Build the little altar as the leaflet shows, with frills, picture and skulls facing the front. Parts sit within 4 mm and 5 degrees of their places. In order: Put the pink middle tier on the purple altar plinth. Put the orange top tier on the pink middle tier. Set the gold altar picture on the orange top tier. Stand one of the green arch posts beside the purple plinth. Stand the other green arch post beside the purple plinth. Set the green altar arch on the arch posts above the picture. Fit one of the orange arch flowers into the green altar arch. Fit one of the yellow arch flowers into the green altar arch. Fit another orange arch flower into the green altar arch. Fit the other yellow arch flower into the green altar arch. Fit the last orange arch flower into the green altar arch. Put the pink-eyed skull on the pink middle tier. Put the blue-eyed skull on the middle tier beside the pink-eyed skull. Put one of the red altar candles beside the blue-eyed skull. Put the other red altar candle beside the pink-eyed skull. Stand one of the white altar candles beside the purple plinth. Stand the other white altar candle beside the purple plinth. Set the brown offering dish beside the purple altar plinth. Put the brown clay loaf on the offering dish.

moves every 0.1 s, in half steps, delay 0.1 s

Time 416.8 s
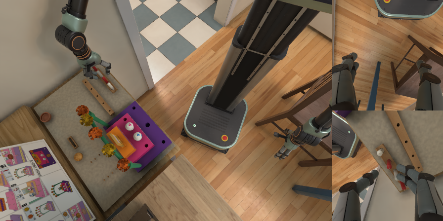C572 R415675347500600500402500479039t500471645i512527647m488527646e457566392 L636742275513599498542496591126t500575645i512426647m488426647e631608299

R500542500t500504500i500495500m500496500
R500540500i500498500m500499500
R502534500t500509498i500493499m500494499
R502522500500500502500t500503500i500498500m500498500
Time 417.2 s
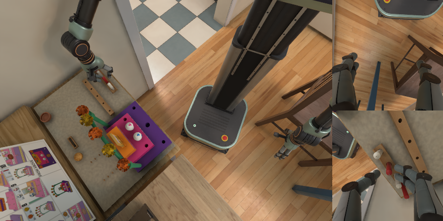C572 R415683347501600500402501479030t500476645i512522646m488523646e461575388 L636742275513599498542496591126t500575645i512426647m488426647e631608299

R502510500t500508498i500493499m500493499
Rt500497501i500503501m500501501
R502498500
hold
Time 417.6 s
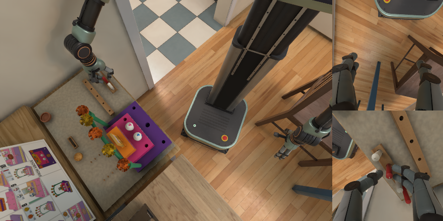C572 R415686346500600500402500479022t500480644i512519646m488520646e463579387 L636742275513599498542496591126t500575645i512426647m488426647e631608299

Rt500503501i500496500m500496500
Rm500495500
Rt500505500m500495500
Rt500505500i500495500m500495500
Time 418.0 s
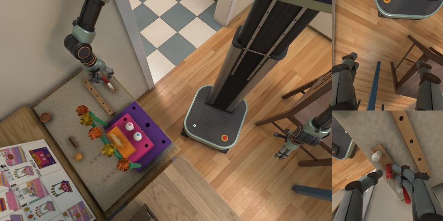C572 R415686346500600500402500479019t500481646i512517647m488517647e463579387 L636742275513599498542496591126t500575645i512426647m488426647e631608299

Rt500505500i500495500m500495500
Rt500505500i500495500m500495500
Rt500505500i500495500m500495500
Rt500505500i500495500m500495500
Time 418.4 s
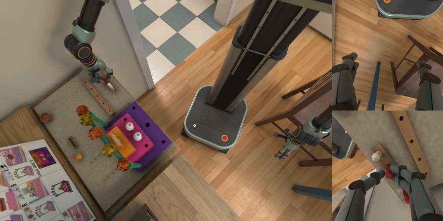C572 R415686346500600500402500479008t500487646i512512647m488512647e463579387 L636742275513599498542496591126t500575645i512426647m488426647e631608299

Rt500503500i500495500m500495500
Rt500502499i500498499m500498499
Rt500506497i500497498m500496498
Rt500508496i500496497m500495497
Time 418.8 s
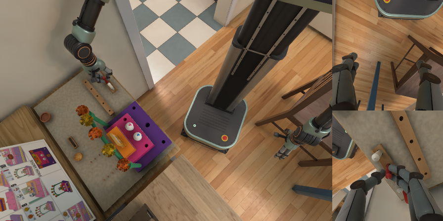C572 R415686346500600500402500479005t500488646i512510647m488510647e463578387 L636742275513599498542496591126t500575645i512426647m488426647e631608299

R502496500t500507497i500496498
R502484500t500507497i500495498m500494498
R504468500500502500500
R516456501502506498500
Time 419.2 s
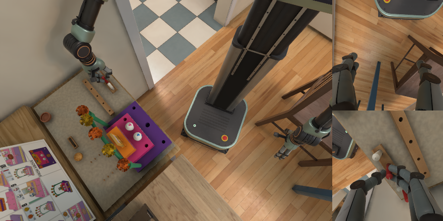C572 R415684346500600500402500479003t500489645i512510646m488510647e463578387 L636742275513599498542496591126t500575645i512426647m488426647e631608299

R534448498504512494500
R568456494509524487500
R593468487513532483500
R602476467511528483500
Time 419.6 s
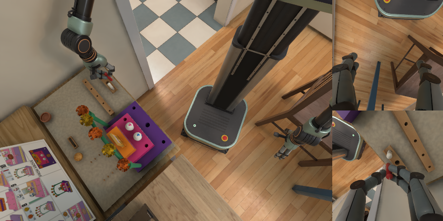C572 R424675346506600504401506491003t500489645i512510646m488509647e459568392 L636742275513599498542496591126t500575645i512426647m488426647e631608299

R593478445507518488500
R582482424504506492500
R569484412502496496500
R565486406500492498500
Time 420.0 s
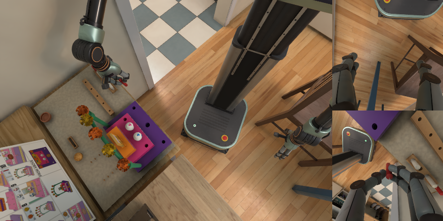C572 R442671333514599508401514502003t500489645i512510646m488509647e462573392 L636742275513599498542496591126t500575645i512426647m488426647e631608299

R565486406498492500500
R567486406498492500500
R565486408498494500500
R567484404498492498500
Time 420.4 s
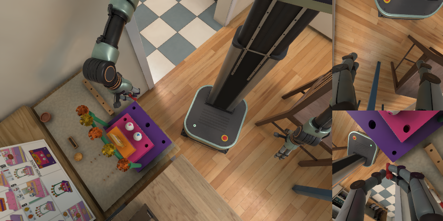C572 R455669314514599508401514496003t500489645i512510646m488509647e473589383 L636742275513599498542496591126t500575645i512426647m488426647e631608299

R565484406500492498500
R567486406500492500500
R565486406498492500500
R551486403496484504500
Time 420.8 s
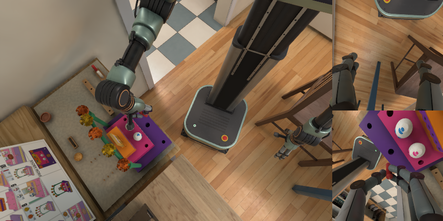C572 R468666294514599508402515491003t500489645i512510646m488509647e488603365 L636742275513599498542496591126t500575645i512426647m488426647e631608299

R533484400492474508500
R507486402489462515500
R485490413487458517500
R479508437489466515500
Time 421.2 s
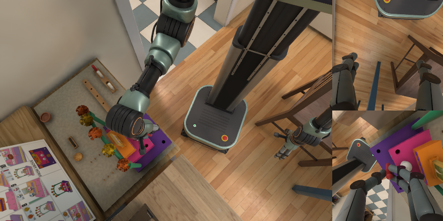C572 R472664273506600504405507469003t500489645i512510646m488509647e501607345 L637742275513599498542496591126t500575645i512426647m488426647e631608299

R484522465493478510500
R493520488
R498508498496496502500
hold
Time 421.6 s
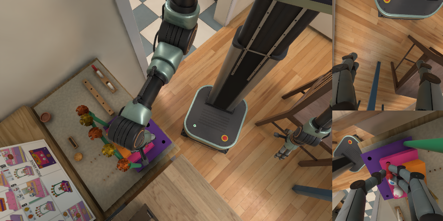C572 R469667266500600501410500457003t500489645i512510646m488509647e503607338 L636742275513599498542496591126t500575645i512426647m488426647e631608299

hold
hold
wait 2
R498500504
hold
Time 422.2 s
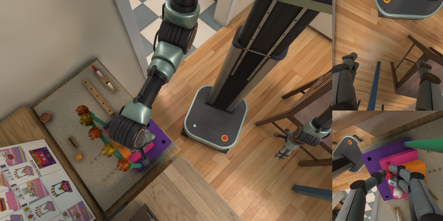C572 R469667266500600500410500456003t500489645i512510646m488509647e503607339 L637742275513599498542496591126t500575645i512426647m488426647e631608299

hold
hold
R500502502
R500506502500500502500
R500508502
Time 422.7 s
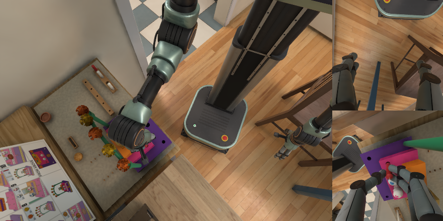C572 R469667266500600500410500456003t500489645i512510646m488509647e502607339 L637742275513599498542496591126t500575645i512426647m488426647e631608299

R502508502
R502508502
R500508502
R500508502
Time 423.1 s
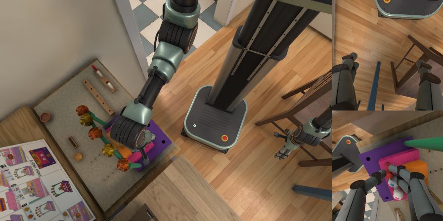C572 R469669266499600500410499456003t500489645i512510646m488509647e503607339 L637742275513599498542496591126t500575645i512426647m488426647e631608299

R500510502
R502510502
R500510502
hold
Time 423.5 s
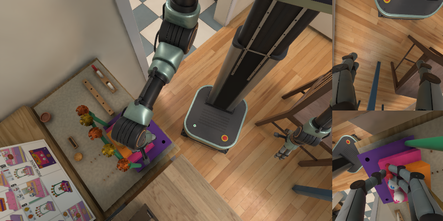C572 R469672267499600500410499456003t500490645i512510646m488509647e503607339 L637742275513599498542496591126t500575645i512426647m488426647e631608299

hold
hold
Rt500503499i500498500m500497499
R502500502t500499500i500499500m500499500
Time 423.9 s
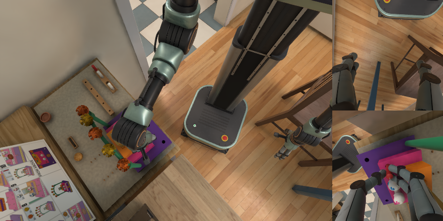C572 R469673266499600500410499456003t500490645i512510646m488509647e503607339 L637742275513599498542496591126t500575645i512426647m488426647e631608299

Rt500498500i500501500m500502500
Rt500497500i500503500m500503500
R500498502t500497500i500505500m500504500
Rt500493500i500509500m500510500
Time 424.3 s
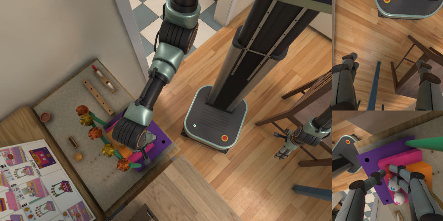C572 R469673266499600500410499456007t500487645i512511647m488511647e503607339 L637742275513599498542496591126t500575645i512426647m488426647e631608299

Rt500491500i500509500m500510500
hold
hold
hold
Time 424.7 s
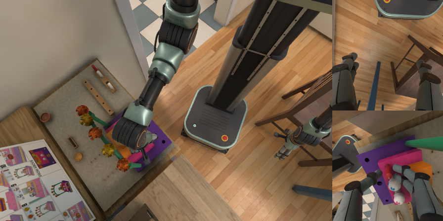C572 R469673266499600500410499456024t500479646i512520647m488521647e503607339 L637742275513599498542496591126t500575645i512426647m488426647e631608299

R500490502i500501500
R500476502
R495462510
R483456525
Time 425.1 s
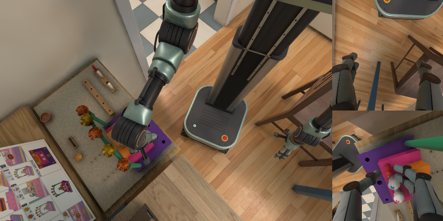C572 R469671266499600500410499456027t500477645i512522647m488522647e503607339 L637742275513599498542496591126t500575645i512426647m488426647e631608299

R467466550
R446486575
R433502592
R427506598
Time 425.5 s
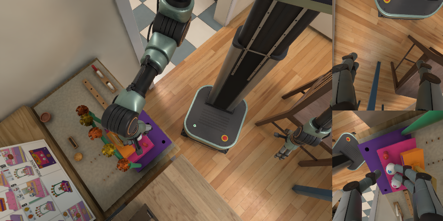C572 R463665275499600500410499456027t500477645i512522647m488522647e496606348 L637742275513599498542496591126t500575645i512426647m488426647e631608299

R429506598500500498500
R431504598
R431504596
R433504594500498500500
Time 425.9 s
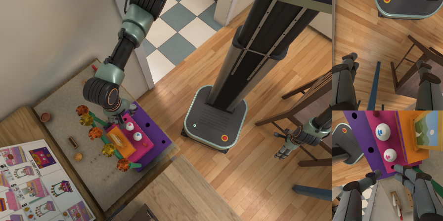C572 R448666296499600500410499456027t500477645i512522647m488522647e480598368 L636742275513599498542496591126t500575645i512426647m488426647e631608299

R431506596
R431506598
R431504596
R433504594
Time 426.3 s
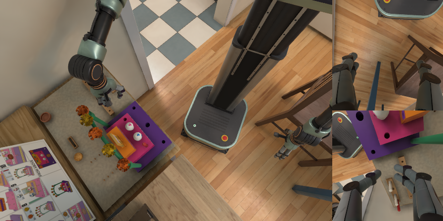C572 R434668315499600500410499456027t500477645i512522647m488522647e466583384 L636742275513599498542496591126t500575645i512426647m488426647e631608299

R433504594500498500500
R431504596
R431504594
R431506596
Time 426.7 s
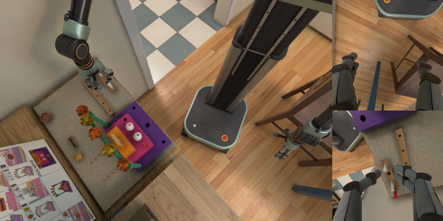C572 R420669335500600500411500455027t500477645i512522647m488522647e456566391 L636742275513599498542496591126t500575645i512426647m488426647e631608299

R431506596500500500500
R431504596
R440510581
R457522560
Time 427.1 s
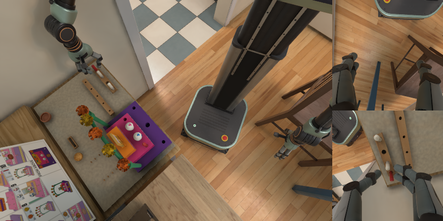C572 R406670355500600500411500455027t500477645i512522647m488522647e452559392 L636742275513599498542496591126t500575645i512426647m488426647e631608299

R480526535
R495514514
hold
hold
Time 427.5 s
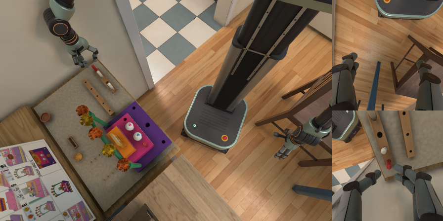C572 R399675364500600500411500455027t500477645i512522647m488522647e455565390 L636742275513599498542496591126t500575645i512426647m488426647e631608299

hold
hold
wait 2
R504496498
hold
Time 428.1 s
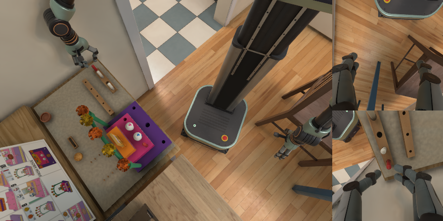C572 R399675363500600500411500455027t500477645i512522647m488522647e455565390 L636742275513599498542496591126t500575645i512426647m488426647e631608299

hold
hold
R500516502500498500500
R500532502
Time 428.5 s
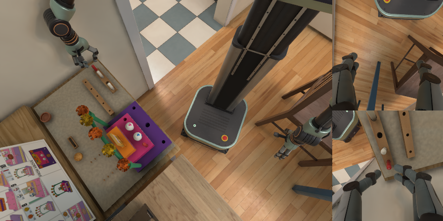C572 R400675363500600500411500455027t500477645i512522647m488522647e455565390 L636742275513599498542496591126t500575645i512426647m488426647e631608299

R502544500500500498500
R502540500
R502534500
R502522502
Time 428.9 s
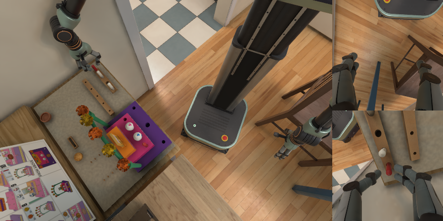C572 R399683363501600500411501454027t500477645i512522647m488522647e458574384 L636742275513599498542496591126t500575645i512426647m488426647e631608299

R502510500
hold
hold
hold
Rt500505500i500495500m500494500
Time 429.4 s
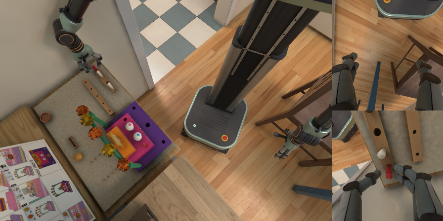C572 R399686363501600500411501454027t500477645i512522647m488522647e459578381 L636742275513599498542496591126t500575645i512426647m488426647e631608299

hold
Rt500505500i500495500m500494500
Rt500505500i500495500m500494500
Rt500505500i500495500m500494500
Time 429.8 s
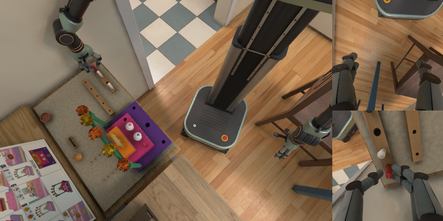C572 R399686363501600500411501454017t500482645i512517647m488516647e459578381 L636742275513599498542496591126t500575645i512426647m488426647e631608299

Rt500505500i500495500m500494500
Rt500505500i500495500m500494500
Rt500505500i500495500m500494500
Rt500501500i500494500m500493499
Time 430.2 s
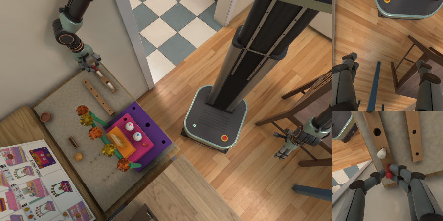C572 R399686363501600500411501454006t500488646i512512647m488510647e459578381 L636742275513599498542496591126t500575645i512426647m488426647e631608299

Rt500502499i500498499m500497498
Rt500506497i500496498m500496497
Rt500509496
R502490500i500496498
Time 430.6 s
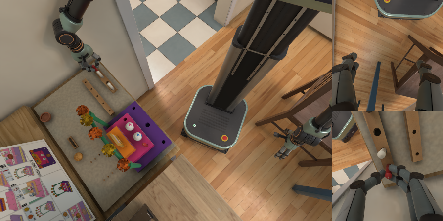C572 R399686363501600500411501454004t500488646i512510647m488508646e459578381 L636742275513599498542496591126t500575645i512426647m488426647e631608299

R502476500i500495498m500495499
R506460502500502500500t500506498
R514446503502506496500i500494498
R536438500505518490500
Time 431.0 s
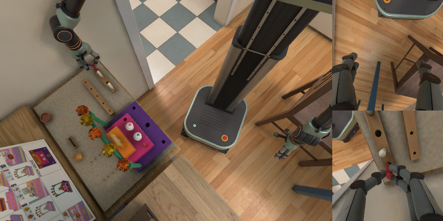C572 R400681363501600500411501455003t500489645i512511647m488508647e458574385 L636742275513599498542496591126t500575645i512426647m488426647e631608299

R564436493511530479500
R583450478513532475500
R584464452509526478500
R579478432505516482500
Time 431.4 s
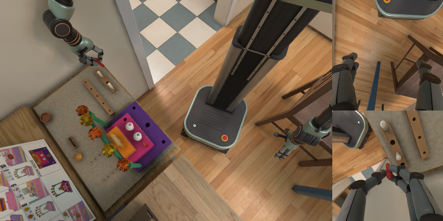C572 R413670360514599506405515473002t500490645i512510647m488507647e453559392 L636742275513599498542496591126t500575645i512426647m488426647e631608299

R574486418501508484500
R572490414501502490500
R567494412502500494500
R565496410
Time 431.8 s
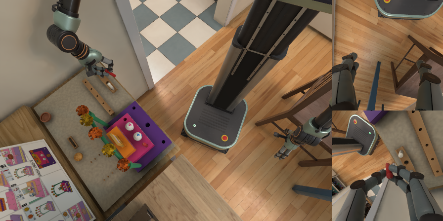C572 R427667343523597507405524478002t500490645i512510647m488507647e454563391 L636742275513599498542496591126t500575645i512426647m488426647e631608299

R565498408500502500500
R565498408500502504500
R565498408500502506500
R559496407501500510500
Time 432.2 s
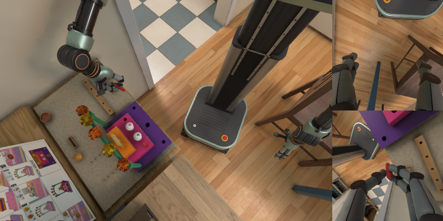C572 R440667325523597507405524479002t500490645i512510647m488507647e461577386 L636742275513599498542496591126t500575645i512426647m488426647e631608299

R551492403497494514500
R531484404493482520500
R507478405487468525500
R492486422487466525500
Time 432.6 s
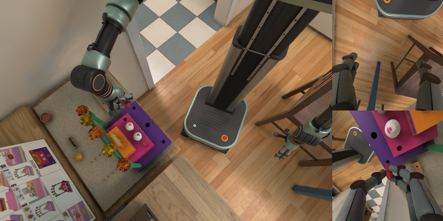C572 R448665304511599505405512471002t500490645i512510647m488507647e472592375 L636742275513599498542496591126t500575645i512426647m488426647e631608299

R489510450491476517500
R495520476494488508500
R498514494
R500502500498498502500
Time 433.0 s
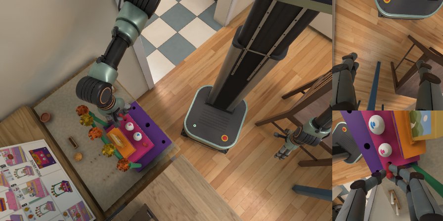C572 R445667295500600501410501457002t500490645i512510647m488507647e478598366 L636742275513599498542496591126t500575645i512426647m488426647e631608299

hold
hold
R500502502498500504500
R498508502496500506500
